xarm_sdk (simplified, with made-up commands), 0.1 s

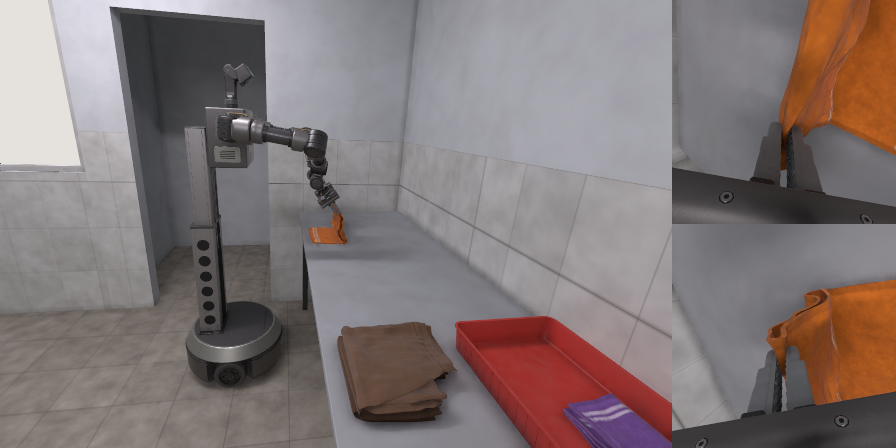R 593 -98 170, 58 0 -82, -82 0 -58, 6. L 593 103 171, 58 1 -82, -82 0 -58, 7. Base. Camera 310 -1749 638, 16 94 -30, 99 -15 4
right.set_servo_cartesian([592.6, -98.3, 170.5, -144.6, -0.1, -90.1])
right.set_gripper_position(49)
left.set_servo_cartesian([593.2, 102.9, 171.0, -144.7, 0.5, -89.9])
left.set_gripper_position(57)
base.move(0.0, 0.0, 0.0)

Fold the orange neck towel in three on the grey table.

right.set_servo_cartesian([605.9, -98.6, 180.6, -147.3, -0.2, -90.1])
right.set_gripper_position(30)
left.set_servo_cartesian([606.5, 102.6, 181.1, -147.4, 0.4, -89.9])
left.set_gripper_position(37)
